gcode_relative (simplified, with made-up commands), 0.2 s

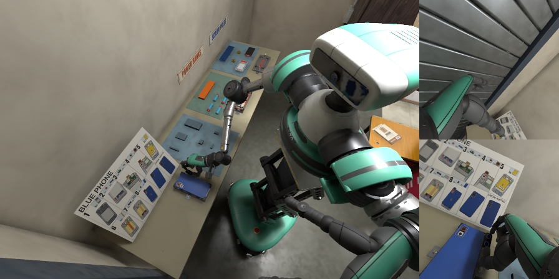R 476 -102 53, 38 9 -92, 77 -59 26, 20, tips 17 22 107, 17 70 108, 6 45 64, -10 42 58, -21 41 52. L 332 320 686, 73 -55 -40, -61 -79 -4, 96, tips 15 12 123, 21 -106 124, 4 -106 125, -13 -107 122, -28 -104 102. Base. Camera 431 342 1000, -8 -55 -83, -98 17 -2

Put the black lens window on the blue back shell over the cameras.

T1 G91 G1 X25.5 Y22.7 Z-3.5 A-1.8 B6.9 C0.2 S4.9
